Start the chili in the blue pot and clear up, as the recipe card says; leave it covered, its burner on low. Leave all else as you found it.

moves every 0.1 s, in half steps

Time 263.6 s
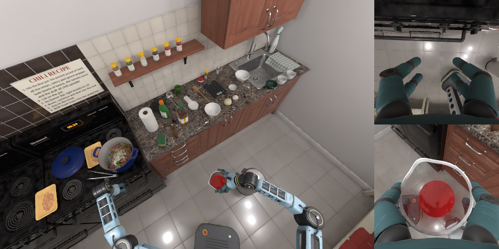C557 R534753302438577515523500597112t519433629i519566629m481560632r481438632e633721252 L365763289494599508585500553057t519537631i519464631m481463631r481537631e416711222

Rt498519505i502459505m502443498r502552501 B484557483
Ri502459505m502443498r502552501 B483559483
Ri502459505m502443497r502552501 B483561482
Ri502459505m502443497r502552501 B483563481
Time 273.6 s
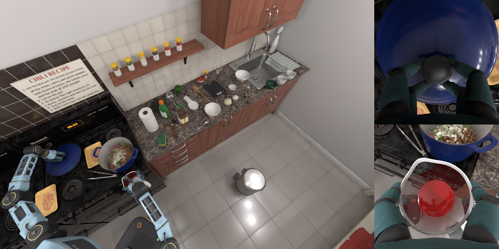C557 R395751304447577536557500582112t519433629i519566629m481560633r481437632e466721219 L230767352498599511598500518030t520523630i519477630m481494626r481506626e252711271

R576436517502508501500i502463505m502442497r502555500 L579432444502512500500
R598420524502510501500i502463505m502442497r502555500 L601418431502516500500e466494434
R609410525502510501500i502463505m502442497r502556500 L616410425500518500500i501540477m501513493r501487493e473498439
R613410526502510501500i502463505m502442497r502556500 L620414424500518500500e482502449
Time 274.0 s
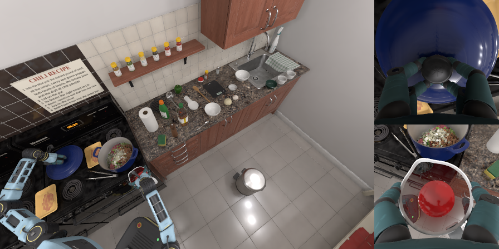C557 R408741308448576539561500579112t519433629i519566629m481560633r481437632e468716217 L244757343498599511599501510030t520523630i519477630m481494626r481506626e246710259

R612410529502510501500i502463505m502442497r502556500 L623418428500518498500i501540477m501513494r501487494e487502464
R610410531502510500500i502463505m502442497r502556500 L623424429500518498500
R610408531504510499500i502463505m502442497r502556500 L625428429500518498500
R603414527504510499500i502463505m502442497r502556500 L627430431500518498500i501540476m501512494r501488494
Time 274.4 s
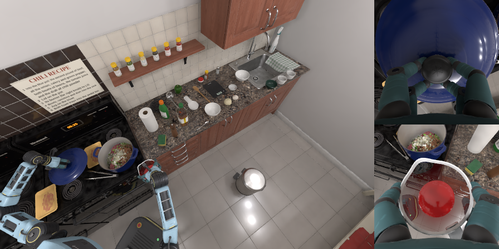C557 R430724315450575543565500576112t519433629i519566629m481560633r481437632e467709218 L268745330499599511600501499030t520523630i519477630m481494626r481506626e244710253

R585430519502510500500i502463505m502442497r502556500 L629432430501520498500
R560448510i502463505m502442497r502556500 L632434432501518498500
R532470503502504500500i502463505m502442497r502556500 L634442433501518498500t499473487i501540476m501512494r501488494
Ri502463505m502442497r502556500 L627452439500516498500i501540476m501512495r501489494
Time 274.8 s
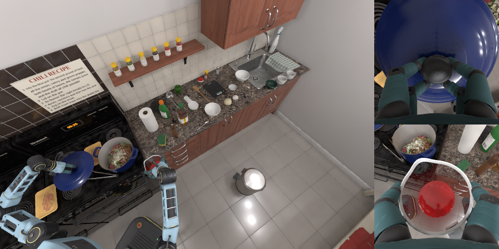C557 R440716318451575545568500573112t519433629i519566629m481560633r481437632e464704221 L290736319501599512599500489030t520523630i519477630m481494626r481506626e245709255

R503494495i502463505m502442497r502556500 L609462449500512498500i501540476m501512495r501489494
Ri502463505m502442497r502556500 L579470463500508500500i501540476m501511495r501489495
Ri502463505m502442497r502556500 L546478477i501540476m501511496r501489495
Ri502463505m502442497r502556500 Li501540476m501511496r501489495
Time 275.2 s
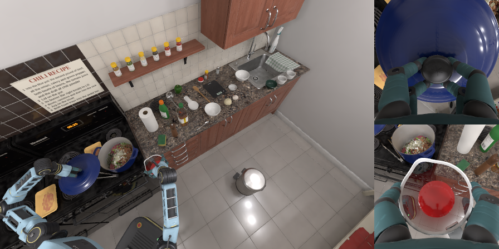C557 R440716318452575545568500573112t519433629i519566629m481560633r481437632e464704221 L303733314501599511599501484030t520523630i519477630m481494627r481507626e247708262

Ri502463505m502442496r502556499 Li501540476m501511496r501489495
Ri502463505m502442496r502556499 Lt499472487i501540475m502511495r502489494
Ri502464505m502442496r502556499 Li501540475m502510495r502488494
Ri502464505m502442496r502556499 Li501540475m502510495r502489494
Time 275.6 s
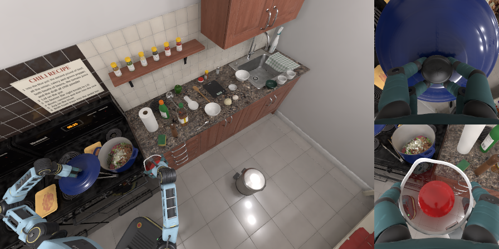C557 R439716318452575545568499573112t519433629i519566629m481560633r481437632e464704221 L303733314501599511599500484029t520523630i519477630m481494627r481507627e248708263

Ri502464505m502442496r502556499 Li501540475m502510496r502489495
R504494489i502464505m502441496r502556499 Li501540475m502510496r502489495
R504494489i502464505m502441496r502556499 Li501540475m502510496r502489495
R504494489i502464505m502441496r502556499 Li501540475m502510496r502489495
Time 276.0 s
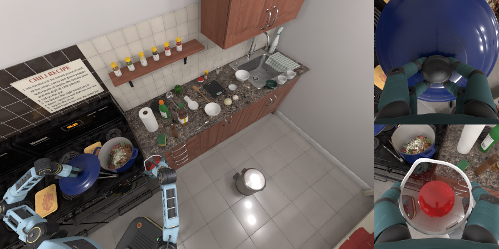C557 R440716318452575545568500573112t519433629i519566629m481560633r481437632e465704221 L303733314501599511599500484029t520523630i519477630m481494627r481507627e248708263

Ri502464505m502441496r502556499 Li502541474m502510496r502489495
Ri502464505m502441496r502556499 Li502541474m502510496r502490495
Ri502464505m502441496r502556499 Li502541474m502509496r502490495
Ri502464505m502441496r502556499 Li502541474m502509497r502490496
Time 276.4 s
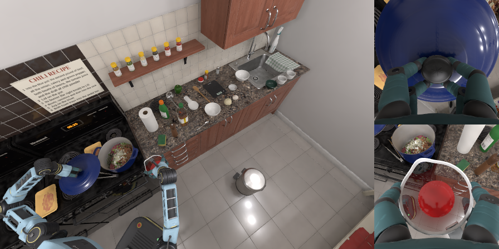C557 R440716318452575545568500573112t519433629i519566629m481560633r481437632e465704221 L303733314501599511599500484029t520523630i519477630m481494627r481507627e248708263

Ri502464505m502441496r502556499 Li502541474m502509497r502490496 B501499503
Ri502464505m502441496r502556499 Li502541474m502509497r502490496 B504495509
Ri502464505m502441496r502556499 Lt498472487i502541474m502509497r502490496 B508490519
Ri502464505m502441496r502556499 Li502541474m502509496r502490495 B512485529
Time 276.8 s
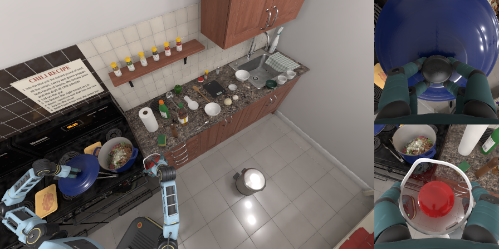C557 R438716321450575544565499576112t519433629i519566629m481560633r481437632e466704224 L301733313501599511599500487029t519523630i519478630m481494627r481507627e248708261

Ri502464505m502441496r502556499 Li502541474m502509496r502490495 B516481539
Ri502464505m502441496r502557499 Li502541473m502509496r502490495 B520476548
Ri502464505m502441496r502557499 Li502541473m502509496r502490495 B523472556
Rt498518504i502464505m502441496r502557499 L501488494i502541473m502509496r502490495 B526469563
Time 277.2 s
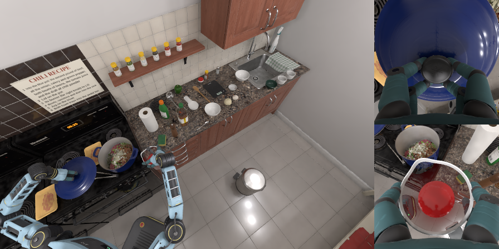C557 R432716335444575536554500584112t519433629i519566629m481560633r481437632e473704241 L298733307499599511600500502029t519523630i519478630m481494627r481507627e252708249

Ri502464505m502441496r502557499 Li502541474m502509497r502490496 B529466569
Ri502464505m502441496r502557499 Li502541474m502509497r502490496 B532463575
Ri502464505m502441496r502557499 Li502541473m502509497r502490496 B534461580
Ri502464505m502441496r502557499 Li502541473m502509496r502490495 B536460583
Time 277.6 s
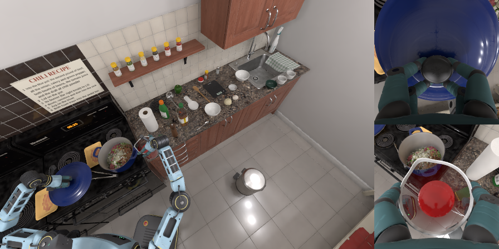C557 R418716354438575523534500594112t519433628i519566629m481560633r481437632e478704270 L293733297497599511597500523029t518523630i519478630m481493628r481507628e261708231

Ri502464505m502441496r502557499 Lt500472486i502541473m502509496r502490495 B537459585
Ri502464505m502441496r502557499 Li502541473m502509496r502490495 B537459585
Ri502464505m502441496r502557499 Li502541473m502509496r502490495 B537459585
Ri502464505m502441496r502557499 Li502541473m502509496r502490496 B536460584
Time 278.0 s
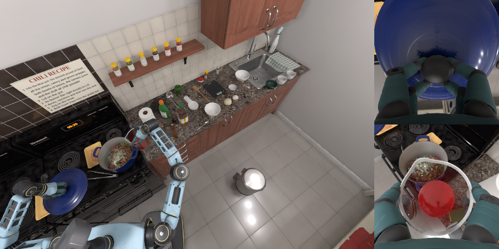C557 R398716371434575507511500599112t519433628i519566629m481560633r481437632e477704304 L291733286495599509589500546029t519523629i519477630m481493628r481507628e275708213

Ri502464505m502441496r502557499 Li502541473m502509496r502490496 B535461582
Ri502464505m502441496r502557499 Li502541473m502509496r502490496 B533463578
Ri502464505m502441496r502557499 Li502541473m502510496r502490495 B531464572
Ri502464505m502441496r502557499 Li502541473m502510496r502490495 B528467566
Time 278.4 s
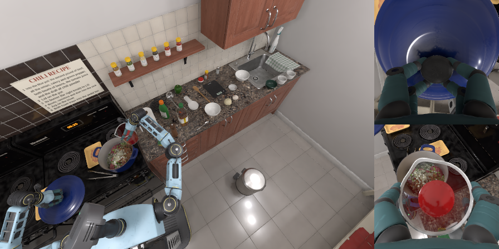C557 R377716381434575493489500599112t519433628i519566629m481560633r481437632e468704334 L291733275493599508576500564029t519523629i519477630m481493628r481507628e292708200

Ri502464505m502441496r502557499 Li502541473m502510496r502490495 B525471560
Ri502464505m502441496r502557499 Li502541474m502510496r503490496 B522475552
Ri502464505m502441496r502557499 Li502541474m502510496r503490496 B518478544
Ri502465505m502441496r502557499 Li502541473m502510495r503490495 B514482534
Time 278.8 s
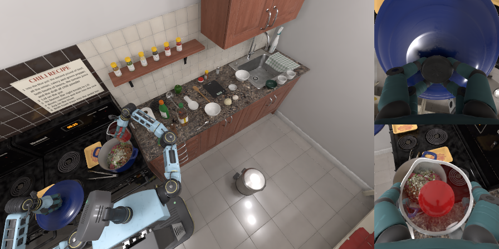C557 R362717386436575483474500597112t519433628i519566629m481560633r481437632e459704353 L292733268492599507566500575029t519523629i519478630m481493628r481507628e305708194

Ri502465505m502441496r502557499 Li502541473m502510495r503490495 B510487525
Ri502465505m502441496r502557499 Li502541473m502510495r503490495 B506493515
Ri502465505m502441496r502557499 Li502541473m502510495r503491495
Ri502465505m502441496r502557499 Li502541473m502510495r503491495
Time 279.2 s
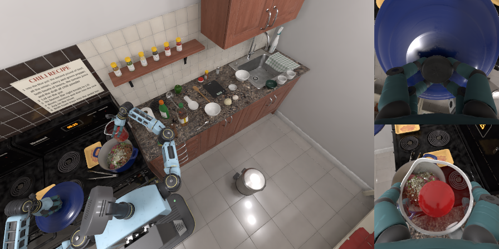C557 R359716387436575481471500596112t519433628i519566629m481560633r481437632e455704359 L293733266491599507564500577029t519523629i519478630m481493628r481507628e310708192

Ri502465505m502441496r502557499 Li502541474m502510496r503491496
Ri502465505m502441496r502557499 Li502541473m502509496r503490496
Ri502465505m502441496r502557499 Li502541473m502509496r503490496
Ri502465505m502441496r502557499 Li502541473m502510496r503491496
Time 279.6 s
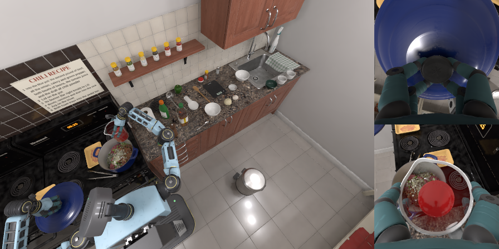C557 R359716386436575481471500596112t519433628i519566629m481560633r481437632e455704359 L293733266491599507564500577029t519523629i519478630m481493628r481507628e310708192

Ri502465505m502441496r502557499 Li502541474m502510496r503491496
Ri502465505m502441496r502557499 Li502541474m502510496r503491496
Ri502465505m502441496r502557499 Li502541473m502510495r503491495
Ri502465505m502441496r502557499 Li502541473m502510495r503491495
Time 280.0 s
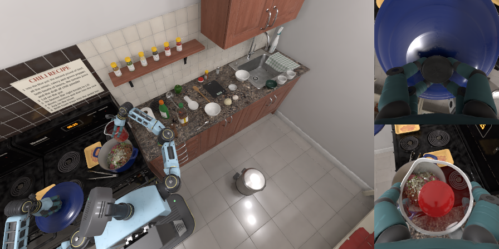C557 R359716386436575481471500596112t519433628i519566629m481560633r481437632e455704359 L293733266492599507564500577029t519523629i519478630m481494628r481508628e310708192

Ri502465505m502441496r502557499 Li502541474m502510496r503491496
Ri502465505m502441496r502557499 Li502541473m502509496r503491496
R508496498i502465505m502441496r502557499 L508486498500500500500i502541473m502509496r503491496
R505516497i502465505m502441496r502557499 Li502541473m502510496r503491496
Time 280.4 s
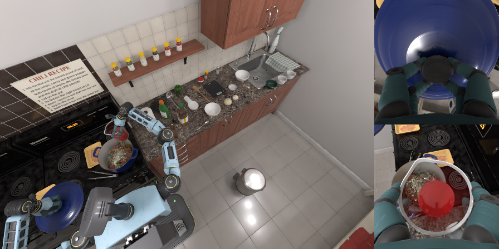C557 R359716386436575481471500596112t519433628i519566629m481560633r481437632e455704359 L293733266492599506564500577029t519523629i519478630m481494628r481508628e310708192

R502544493502498500500i502465505m502441496r502557499 Li502541473m502510496r503491496
R501550496507494494500i502465505m502441496r502557499 Li502541473m502509496r503491496
R500532498513490487500i502465505m502441496r502557499 L506486499i502541474m502509496r503491496
R499508502520486481500i502465505m502441496r502557499 Li502541473m502509495r503491496
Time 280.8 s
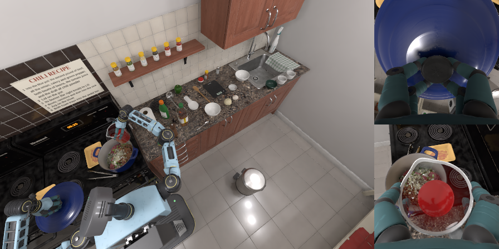C557 R358724386441579482467497594112t519433628i519566629m481560633r481437632e455706359 L293733266492600506564500577029t519523629i519478630m481494628r481508628e309708193

R497492503525484477500i502465505m502441496r502557499 Li502541473m502509495r503491496
R497486503527484477500i502465505m502441496r502557499 Li502541473m502509495r503491496
R499482502527484477500i502465505m502441496r502557499 Li502541473m502510495r503491496
R499484504527484475500i502466505m502441496r502557499 Li502541473m502510495r503491496
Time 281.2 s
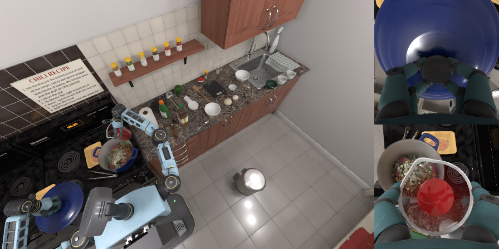C557 R356723388454588490457488589112t519433628i519566629m481560633r481437632e446700356 L293733266492600506564500577029t519523629i519478630m481493628r481508628e309708193

R501488504527484475500i502466505m502441496r502557499 Li502541473m502510495r503491496
R499498502527484477500i502466505m502441496r502557499 Li502541473m502510495r503491496
R498508500530484478500i502466505m502441496r502557499 Li502541473m502510495r503491496
R495520497530484478500i502466505m502441496r502558499 Li502541473m502510495r503491496
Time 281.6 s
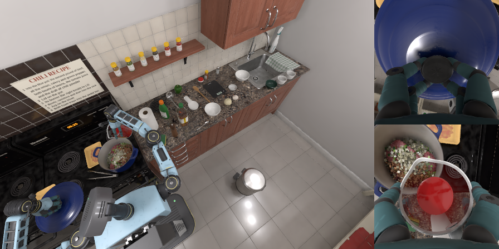C557 R355725389467594501446481582112t519433628i519566629m481560633r481437632e438696352 L293733266492600506564500577029t519523629i519478630m481493628r481508628e309708193

R495528495532484478500i502466505m502441496r502558499 Lt499471486i502541473m502510495r503491496
R494532493532482480500i502466505m502441496r502558499 Li502541473m502510495r503491496
R494530493533482482500i502466505m502441496r502558499 Li502541473m502510495r503491496
R494526491531482482500i502466505m502441496r502558499 Li502541473m502510495r503492496
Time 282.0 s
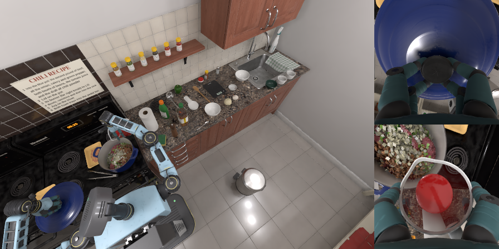C557 R352731389478596515435474571112t519433628i519566629m481560633r481437632e434696350 L293733266492600506564500577029t519523629i519478630m481493628r481507628e309708193

R493520489531484484500i502466505m502441496r502558499 Li502541473m502510495r503492496
R495514489529486485500t498518505i502466505m502441496r502558499 Li502541473m502510495r503492496
R497510488528488487500i502466505m502442496r502558499 Li502541473m502510495r503492496
R497506488524488490500i502466505m502442496r502558499 Li502541473m502510495r503492496
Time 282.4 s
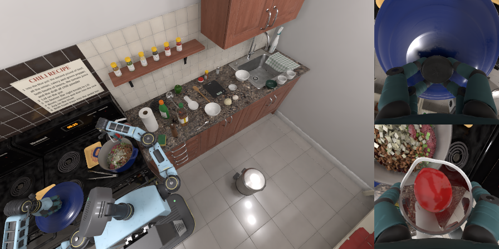C557 R350735388484594529427469561112t519433628i519566629m481560633r481437632e433696349 L293733266492600506564500577029t519523629i519478630m481493628r481508628e309708193

R499504488522490491500i502466505m502442496r502558499 Li502541473m502510495r503492496
R500502490519492491500i502466505m502442496r502558499 Li502541473m502510495r503491496
R502500491519492493500i502466505m502442496r502558499 Li502541473m502510495r503491496
R502500491517492494500i502466505m502442496r502558499 Li502541473m502510495r503491496
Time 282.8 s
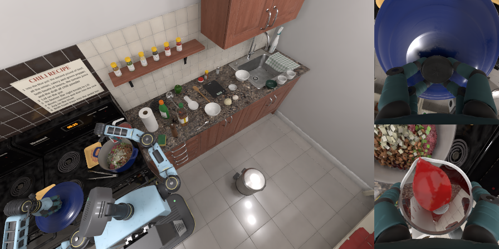C557 R349736387486591538422466553112t519433628i519566629m481560633r481437632e432696348 L293733266492600506564500577029t519523629i519478630m481493628r481507628e309708193

R502500491517492494500i502466505m502442496r502558499 Li502541473m502510495r503491496
R502500489515494494500i502466505m502442496r502558499 Li502541473m502510495r503491496
R502500489517494494500i502466505m502442496r502558499 Li502541473m502510495r503491496
R502500489517494494500i502466505m502442496r502558499 Li502541473m502510495r503491496
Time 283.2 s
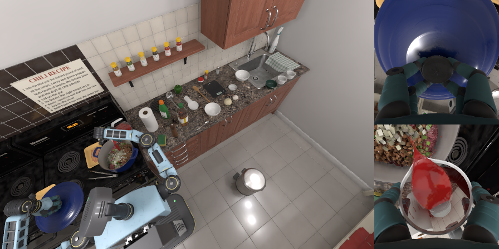C557 R348737386488588546419465547112t519433628i519566629m481560633r481437632e432696348 L293733266492600506564500577029t519523629i519478630m481493628r481507628e309708193

R502500489518492496500i502466505m502442496r502558499 Li502541473m502510495r503491496
R502502489516492496500i502466505m502442496r502558499 Li502541473m502510495r503491496
R502502489516492496500i502467505m502442496r502558499 Li502541473m502510495r503491496
R504502489518494496500i502467505m502442496r502558499 Li502541473m502510495r503491496
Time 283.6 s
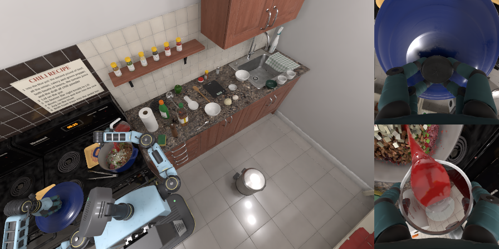C557 R347738385488584553416463540112t519433628i519566629m481560633r481437632e432695348 L293733266492600506564500577029t519523629i519478630m481493628r481507628e309708193

R504502489518492496500i502467505m502442496r502558499 Li502541473m502510496r503491496
R504502489518492496500i502467505m502442496r502558499 Li502541473m502510496r503491496
R502502489516492496500i502467505m502442496r502558499 Li502541473m502510495r503491496
R502502489516494496500i502467505m502442496r502558499 Li502541473m502510495r503491496
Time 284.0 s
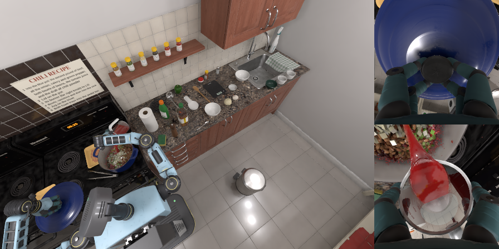C557 R347739384487579560414462532112t519433628i519566629m481560633r481437632e432695348 L293733266492600506564500577029t519523629i519478630m481493628r481508628e309708193

R502502489516494496500i502467505m502442496r502558499 Li502541473m502510495r503491496
R503502487516494496500i502467505m502442496r502558499 Li502541473m502510495r503491496
R503502487518492496500i502467505m502442496r502558499 Li502541473m502510495r503491496
R503500487518492496500i502467505m502442496r502558499 Li502541473m502510495r503491496
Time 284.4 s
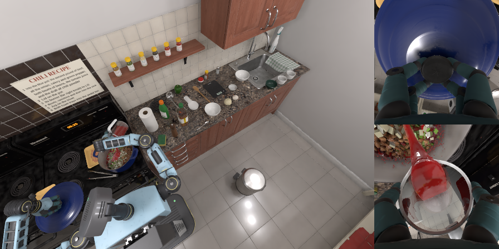C557 R346740382486574566411461525112t519433628i519566629m481560633r481437632e431695348 L293733266492600506564500577029t519523629i519478630m481493628r481508628e309708193

R504500489518492498500i502467505m502442496r502558499 Li502541473m502510495r503491496
R504498489516494498500i502467505m502442496r502558499 Li502541473m502510495r503491496
R504498489516494498500i502467505m502442496r502558499 Li502541473m502510495r503491496
R504498489516494498500i502467505m502442496r502558499 Li502541473m502510495r503491496
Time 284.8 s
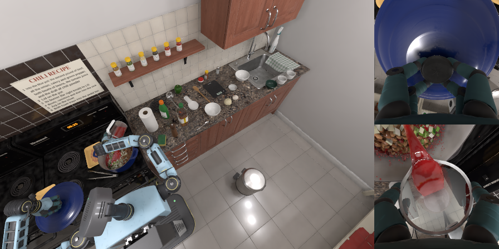C557 R345741381485569571410460519112t519433628i519566629m481560633r481437632e431694347 L293733266492600506564500577029t519523629i519478630m481493628r481508628e309708193

R504498489516492498500i502467505m502442496r502558499 Li502541473m502510495r503491496
R505498488516492498500i502467505m502442496r502558499 Li502541473m502510495r503491496
R505498488516492498500i502467505m502442496r502558499 Li502541473m502510495r503491496
R506498490512494499500i502467505m502442496r502558499 Li502541473m502510495r503491496
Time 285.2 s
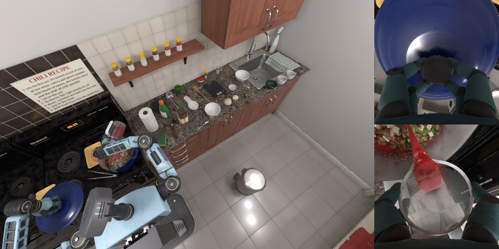C557 R345741379482561577409460510112t519433628i519566629m481560633r481437632e431693347 L293733266492600506564500577029t519523629i519478630m481493628r481508628e309708193

Ri502467505m502442496r502558499 Li502541473m502510495r503491496
R505496497i502467505m502442496r502558499 Li502541473m502510495r503491496
Ri502467505m502442496r502558499 Li502541473m502510495r503491496
Ri502467505m502442496r502558499 Li502541473m502510495r503491496
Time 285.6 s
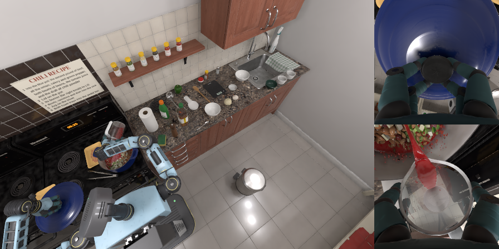C557 R345741379481560578409460508112t519433628i519566629m481560633r481437632e431693347 L293733266492599506564500577029t519523629i519478630m481493628r481508628e309708193

Ri502467505m502442496r502558499 Li502541473m502510495r503491496
R507496496504500499500i502467505m502442496r502558499 Li502541473m502510495r503491496
R507498494508498500500i502467505m502442496r502558499 Li502541473m502510495r503491496
R506498490512496499500i502467505m502442496r502558499 Li502541473m502510495r503491496
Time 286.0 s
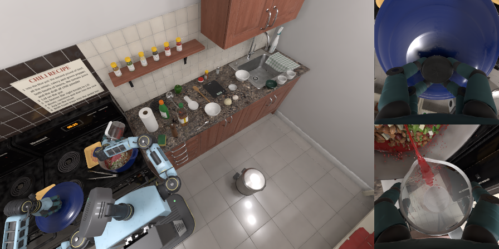C557 R345741379481559579408461508112t519433628i519566629m481560633r481437632e431693347 L293733266492599506564500577029t519523629i519478630m481493628r481508628e309708193

R504498489514494499500i502467505m502442496r502558499 Li502541473m502510495r503491496
R503496487516492498500i502468505m502442496r502558499 Li502541473m502510495r503491496
R505496488516492500500i502468505m502442496r502558499 Li502541473m502510495r503491496
R505496486516492500500i502468505m502442496r502558499 Li502541473m502510495r503491496
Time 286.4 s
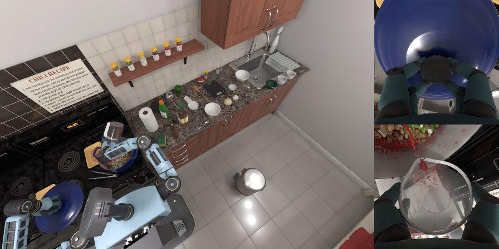C557 R344740377478551583408461499112t519433628i519566629m481560633r481437632e430692346 L293733266492599506564500577029t519523629i519478630m481493628r481508628e309708193

R505496488516492500500i502468505m502442496r502558499 Li502541473m502510495r503491496
R505498486516492500500i502468505m502442496r502558499 Li502541473m502510495r503491496
R505498488515494501500i502468505m502442496r502558499 Li502541473m502510495r503491496
R505498488515494501500i502468505m502442496r502558499 Li502541473m502510495r503491496
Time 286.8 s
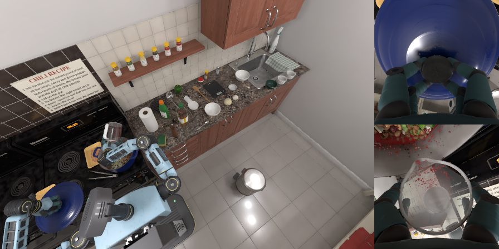C557 R344740375474543586408461492112t519433628i519566629m481560633r481437632e430692346 L293733266492599506564500577029t519523629i519478630m481493628r481508628e309708193

R506496490512496499500i502468505m502442496r502558499 Li502541473m502510495r503491496
R506496492508496500500i502468505m502442496r502558499 Li502541473m502510495r503491496
Ri502468505m502442496r502558499 Li502541473m502510495r503491496
Ri502468505m502442496r502558499 Li502541473m502510495r503491496
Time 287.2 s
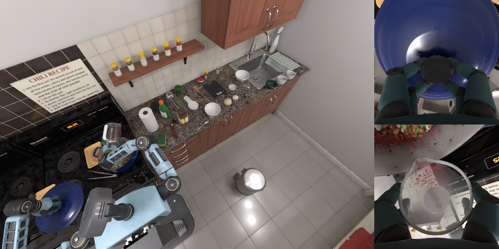C557 R344740374472540588408462488112t519433628i519566629m481560633r481437632e429691345 L293733266492599506564500577029t519523629i519478630m481493628r481508628e309708193

R506496499502500500500i502468505m502442496r502558499 Li502541473m502510495r503491496
Ri502468505m502442496r502558499 Li502541473m502510495r503491496
Ri502468505m502442496r502558499 Li502541473m502510495r503491496
Ri502468505m502442496r502558499 Li502541473m502510495r503491496
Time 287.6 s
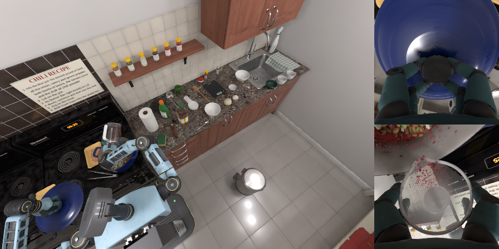C557 R344740374473539588408463488112t519433628i519566629m481560633r481437632e429691345 L293733266492599506564500577029t519523629i519478630m481493628r481508628e309708193

Ri502468505m502442496r502558499 Li502541473m502510495r503491496
Ri502468505m502442496r502558499 Li502541473m502510495r503491496
Ri502468505m502442496r502558499 Li502541473m502510495r503491496
Ri502468505m502442496r502559499 Li502541473m502510495r503491496
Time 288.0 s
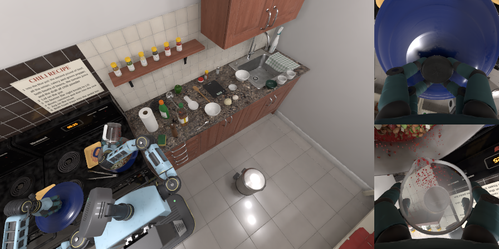C557 R344740374473539588408463488112t519433628i519566629m481560633r481437632e429691345 L293733266492599506564500577029t519523629i519478630m481493628r481508628e309708193

Rt499519505i502468505m502442496r502559499 Li502541473m502510495r503491496
Ri502468505m502442496r502559498 Li502541473m502510495r503491496
Ri502468505m502442496r502559498 Li502541473m502510495r503491496
Ri502468505m502442496r502558498 Li502541473m502510495r503491496
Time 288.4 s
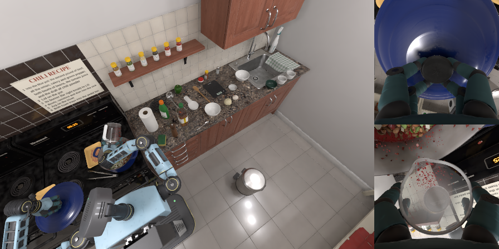C557 R344740374473539588408463488112t519433628i519566629m481560633r481437632e429691345 L293733266492599506564500577029t519523629i519478630m481493628r481508628e309708193

Ri502468505m502442496r502558498 Li502541473m502510495r503491496
Ri502468505m502442496r502558498 Li502541473m502510495r503491496
Ri502468505m502442496r502558499 Li502541473m502510495r503491496
Ri502468505m502442496r502558498 Li502541473m502510495r503491496
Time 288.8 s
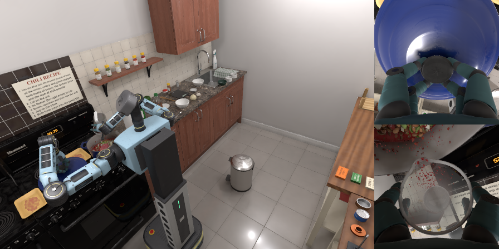C534 R308716584445539574417463458112t519433628i519566629m481560633r481438632e398667585 L295708465491599503535500594029t519523629i519478630m481493628r481508628e335683402

Ri502468505m502442496r502558498 Li502541473m502510495r503491496
Ri502468505m502442496r502558498 Li502541473m502510495r503491496
Ri502468505m502442496r502558498 Li502541473m502510495r503491496
Ri502468505m502442496r502558498 Li502541473m502510495r503491496
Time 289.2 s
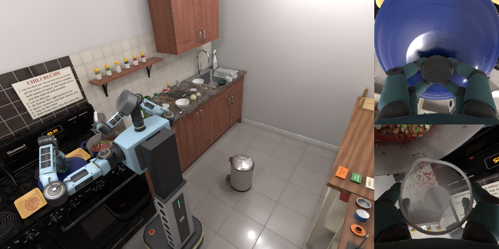C534 R308716584445539574417463458112t519433628i519566629m481560633r481438632e398667585 L295708465491599503535500594029t519523629i519478630m481493628r481508628e335683402

Ri502468505m502442496r502558498 Li502541473m502510495r503491496
Ri502468505m502442496r502558498 Li502541473m502510495r503491496
Ri502468505m502442496r502558498 Li502541473m502510495r503491496
Ri502468505m502442496r502558498 Li502541473m502510495r503491496
